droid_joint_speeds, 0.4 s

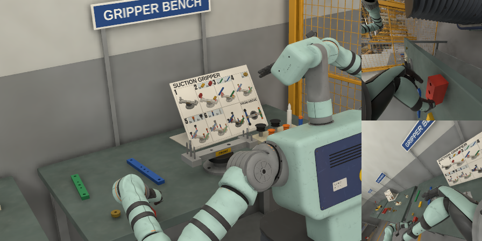R joints 66 80 -9 133 -88 57 -79, 365 -84 411, -19 97 -12, 93 14 -34, 81, tips 13 -10 103, 18 89 104, 3 89 105. L joints -10 56 28 118 122 -80 -77, 402 393 50, 67 -1 -74, 1 100 0, 31, tips 12 -10 104, 12 -69 105, 5 -37 62. Torso joints 205. Base. Camera -845 922 845, 82 -44 -36, -50 -87 -7

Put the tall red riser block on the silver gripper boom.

[0.00, 0.00, 0.01, 0.01, 0.00, 0.00, 0.00, 0.00, 0.000, 0.000, 0.000, 0.000, 0.000, 0.000, 0.000, 0.000, 0.000, 0.11, -0.07, -0.16, -0.13, -0.09, 0.02, -0.11, 0.62, 0.000, 0.000, 0.000, 0.000, 0.000, 0.000, 0.000, 0.000, 0.000, 0.000, 0.000, 0.000, 0.000]
